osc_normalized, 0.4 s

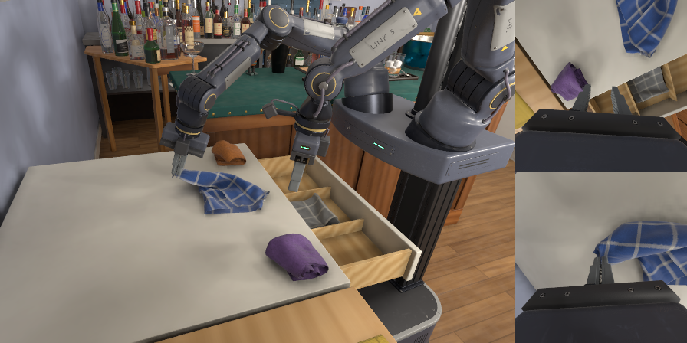R 699 -115 857, 24 -19 -95, -86 40 -30, 2. L 494 150 932, 11 -8 -99, -58 -81 0, 38. Base. Camera 837 680 1301, -37 -79 -49, -91 41 4

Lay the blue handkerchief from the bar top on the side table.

[0.000, -0.002, 0.000, 0.000, 0.000, 0.000, 0.98, 0.124, -0.321, -0.101, 0.014, 0.020, 0.417, 0.31, 0.000, 0.000, 0.000]
